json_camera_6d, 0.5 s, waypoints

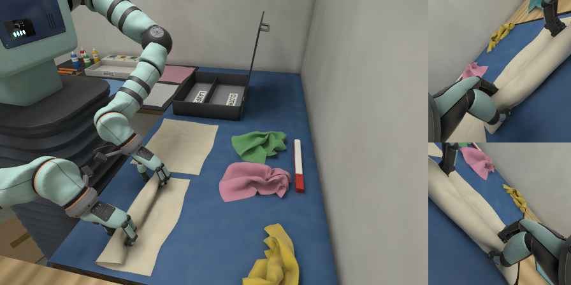R -212 217 574, 0 82 58, 97 14 -19, 20, tips 13 25 104, 18 57 105, 3 58 105. L -171 116 716, 0 82 58, -97 -13 19, 20, tips 13 -25 104, 18 -57 105, 4 -58 105. Base. Camera 527, 0 -81 -58
{"right": {"position": [-0.212, 0.217, 0.574], "rotation": [0.233, -0.562, 0.794, 0.972, 0.135, -0.190], "gripper": 0.020, "thumb": [0.013, 0.025, 0.104], "index": [0.018, 0.057, 0.105], "middle": [0.003, 0.058, 0.105]}, "left": {"position": [-0.171, 0.116, 0.716], "rotation": [-0.230, 0.563, -0.794, -0.973, -0.134, 0.186], "gripper": 0.020, "thumb": [0.013, -0.025, 0.104], "index": [0.018, -0.057, 0.105], "middle": [0.004, -0.058, 0.105]}, "base": [0.000, 0.000, 0.000]}

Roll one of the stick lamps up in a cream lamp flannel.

{"right": {"position": [-0.211, 0.218, 0.575], "rotation": [0.233, -0.562, 0.794, 0.973, 0.135, -0.189], "gripper": 0.004, "thumb": [0.014, 0.039, 0.100], "index": [0.017, 0.046, 0.102], "middle": [0.003, 0.054, 0.104]}, "left": {"position": [-0.169, 0.117, 0.716], "rotation": [-0.230, 0.563, -0.794, -0.973, -0.134, 0.186], "gripper": 0.005, "thumb": [0.014, -0.039, 0.100], "index": [0.017, -0.047, 0.102], "middle": [0.004, -0.053, 0.103]}, "base": [0.000, 0.000, 0.000]}
